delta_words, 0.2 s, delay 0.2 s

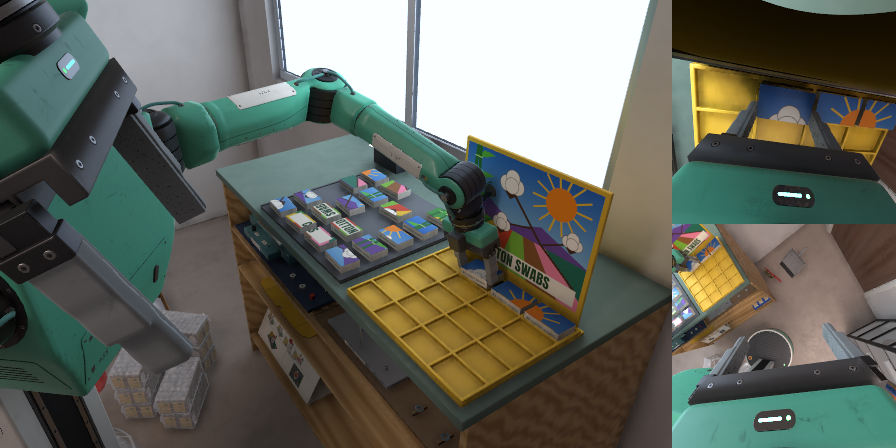R -96 153 224, 37 92 14, 15 8 -98, 110. L 266 633 851, 24 97 2, 50 -11 -86, 74. Base. Camera 673, -2 51 86, 100 5 0

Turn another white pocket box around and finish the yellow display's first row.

R right 1 L right 1 down 3 away 1 tipnear 2 tipleft 3 open 16
